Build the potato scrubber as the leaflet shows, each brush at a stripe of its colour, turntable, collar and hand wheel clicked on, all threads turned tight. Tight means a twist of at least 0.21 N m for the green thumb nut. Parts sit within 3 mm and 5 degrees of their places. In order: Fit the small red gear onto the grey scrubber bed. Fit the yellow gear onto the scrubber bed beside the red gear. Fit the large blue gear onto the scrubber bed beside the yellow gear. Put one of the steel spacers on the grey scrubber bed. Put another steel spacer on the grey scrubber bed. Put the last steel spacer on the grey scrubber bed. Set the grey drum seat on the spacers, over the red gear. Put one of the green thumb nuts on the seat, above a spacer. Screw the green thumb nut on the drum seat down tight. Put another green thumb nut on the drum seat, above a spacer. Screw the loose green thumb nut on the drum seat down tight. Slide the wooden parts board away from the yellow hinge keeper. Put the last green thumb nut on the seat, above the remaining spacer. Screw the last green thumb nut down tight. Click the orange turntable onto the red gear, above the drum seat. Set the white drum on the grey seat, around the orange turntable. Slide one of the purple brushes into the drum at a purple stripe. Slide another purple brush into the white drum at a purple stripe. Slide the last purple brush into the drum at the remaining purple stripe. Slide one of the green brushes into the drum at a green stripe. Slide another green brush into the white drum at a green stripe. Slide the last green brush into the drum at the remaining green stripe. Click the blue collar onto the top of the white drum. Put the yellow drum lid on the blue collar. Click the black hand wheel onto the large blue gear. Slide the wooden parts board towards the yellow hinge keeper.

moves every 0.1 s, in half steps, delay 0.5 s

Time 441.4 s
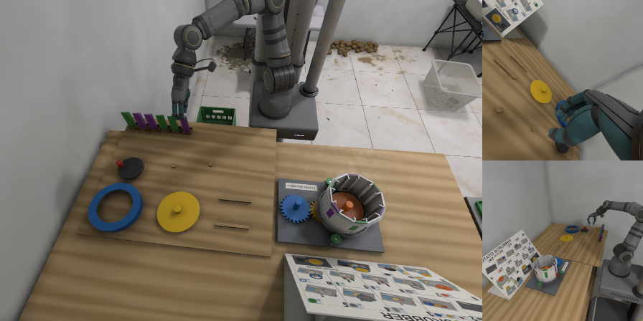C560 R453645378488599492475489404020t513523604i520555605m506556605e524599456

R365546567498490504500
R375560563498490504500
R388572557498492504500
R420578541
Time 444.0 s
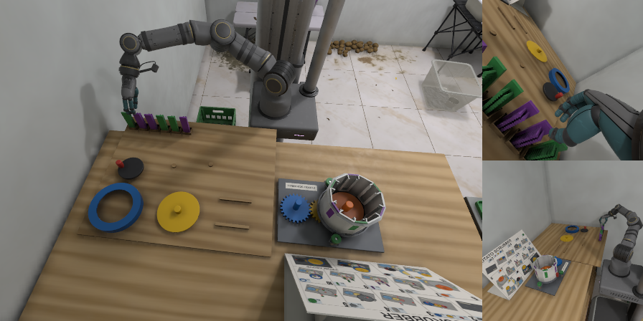C560 R403669403485598487490486402020t513523604i520555605m506556605e484631457

hold
Rt500504500i500495500m500495500
hold
Rt500504500
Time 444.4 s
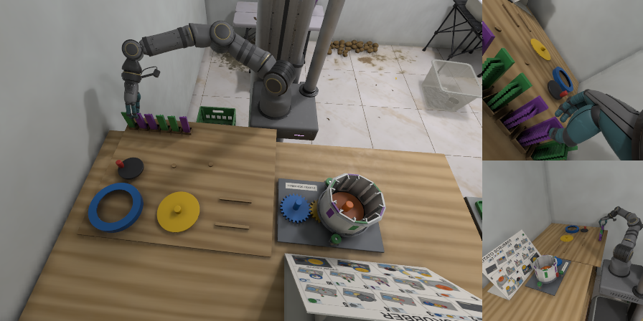C560 R403673403485598488491486401019t512524604i520555605m506556605e484632457

Rt501504500i499495500m500495500
Ri500495500m500495500
Rt501502501i500495500m500495500
Rt501502501i500495500m500495500
Rt500502501i500499500
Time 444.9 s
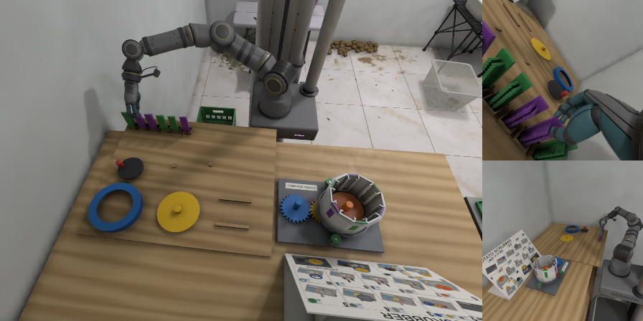C560 R403673403485598488491487401012t512527604i521551605m506552605e484632457

Rt501504498i499497498m499497498
Rt502510495i498494497m499495496
Rt502515493i498491496m499492495
hold
